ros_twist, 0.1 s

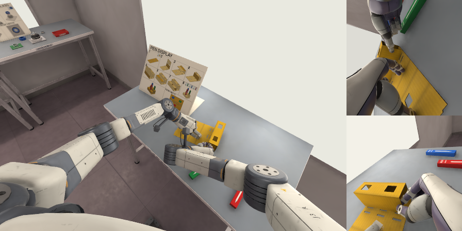R 548 -27 892, 80 -17 -58, -18 -98 3, 0, tips 16 36 124, 17 48 125, 6 45 63, -10 43 56, -22 42 51. L 618 76 864, 40 -23 -89, 40 91 -5, 88, tips 9 5 124, 21 -98 125, 7 -98 126, -10 -41 65, -21 -40 58. Camera 118 23 1558, 63 19 -75, 29 -96 0

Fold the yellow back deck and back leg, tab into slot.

right_twist: {linear: {x: 0.004, y: 0.006, z: -0.001}, angular: {x: -0.15, y: 0.02, z: 0.00}}
right_gripper: {position: 0.000}
right_thumb: {thumb_x: 0.000, thumb_y: 0.000, thumb_z: 0.000}
right_index: {index_x: 0.000, index_y: 0.000, index_z: 0.000}
right_middle: {middle_x: 0.000, middle_y: 0.000, middle_z: 0.000}
right_ring: {ring_x: 0.000, ring_y: 0.000, ring_z: 0.000}
right_little: {little_x: 0.000, little_y: 0.000, little_z: 0.000}
left_twist: {linear: {x: 0.000, y: 0.000, z: 0.000}, angular: {x: 0.00, y: 0.00, z: 0.00}}
left_gripper: {position: 0.087}
left_thumb: {thumb_x: 0.000, thumb_y: 0.000, thumb_z: 0.000}
left_index: {index_x: 0.000, index_y: 0.000, index_z: 0.000}
left_middle: {middle_x: 0.000, middle_y: 0.000, middle_z: 0.000}
left_ring: {ring_x: 0.000, ring_y: 0.000, ring_z: 0.000}
left_little: {little_x: 0.000, little_y: 0.000, little_z: 0.000}
